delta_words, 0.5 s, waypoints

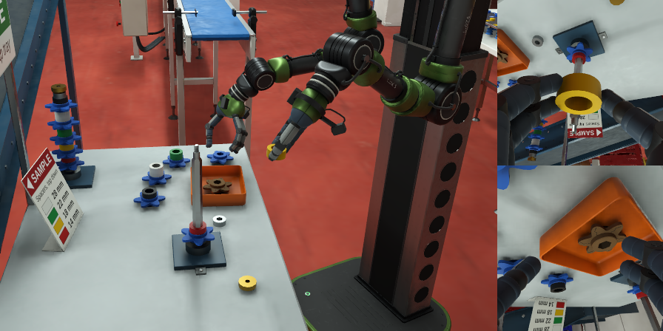R -59 711 1489, -21 83 -51, 84 -12 -53, 72, tips 0 -45 145, 12 45 147, -12 44 146. L 74 500 1032, -46 87 17, -34 0 -94, 30, tips 0 24 145, 12 -23 146, -12 -24 146. Base. Camera 809, 1 46 89, 100 -3 0

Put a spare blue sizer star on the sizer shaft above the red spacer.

R right 6 up 2 away 54 cw 8 open 1t500499500i500500500m500499500 L right 0 tipaway 0 close 15t500486495i500512496m500515495 B500500500
